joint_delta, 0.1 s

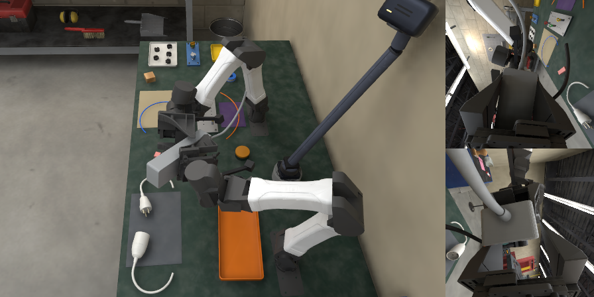R joints 32 16 120 -68 33 103, 335 63 283, 0 98 21, -10 -21 97, 75. L joints 17 -20 129 -1 32 65, 296 54 271, 22 -96 -16, 12 19 -97, 62. Camera 345 660 1037, -10 -61 -79, -99 9 6

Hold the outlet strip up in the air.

R500498500503501497499 L500500501494499500490
